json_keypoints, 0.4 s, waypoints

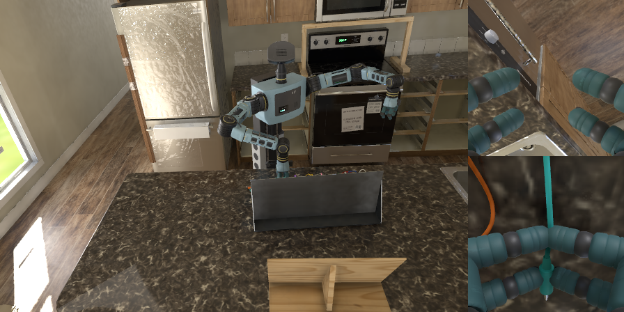R 414 -279 22, -1 -3 -100, -87 49 -1, 0, tips 19 -4 107, 19 6 107, -19 10 106, -19 -10 106. L 524 395 220, 0 0 -100, -34 94 0, 35, tips 19 26 110, 19 -26 110, -19 -25 110, -19 26 111. Base. Camera 1583 -1184 1146, -74 40 -54, 52 85 -8
{"right": {"points": [414.9, -275.4, 142.4, 422.4, -284.2, 22.5, 405.0, -274.4, 22.4], "thumb": [18.6, -3.6, 106.9], "index": [18.6, 6.3, 107.2], "middle": [-18.6, 10.2, 106.3], "ring": [-18.6, -9.7, 106.5]}, "left": {"points": [524.5, 395.3, 339.6, 514.6, 420.6, 219.5, 533.5, 368.7, 219.7], "thumb": [18.6, 25.8, 110.1], "index": [18.6, -25.6, 109.9], "middle": [-18.6, -25.5, 109.7], "ring": [-18.6, 26.3, 110.6]}, "base": [0.0, 0.0, 0.000]}

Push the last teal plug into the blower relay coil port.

{"right": {"points": [472.0, -308.6, 243.9, 470.8, -320.2, 124.0, 462.5, -302.0, 124.0], "thumb": [18.6, 7.7, 96.5], "index": [18.6, -11.5, 90.2], "middle": [-18.6, -7.5, 90.3], "ring": [-18.6, 8.4, 90.5]}, "left": {"points": [524.1, 395.5, 339.6, 514.2, 420.6, 219.5, 533.1, 369.0, 219.8], "thumb": [18.6, 25.7, 110.9], "index": [18.6, -25.0, 110.3], "middle": [-18.6, -26.2, 109.5], "ring": [-18.6, 26.7, 110.7]}, "base": [0.2, -0.1, 0.000]}
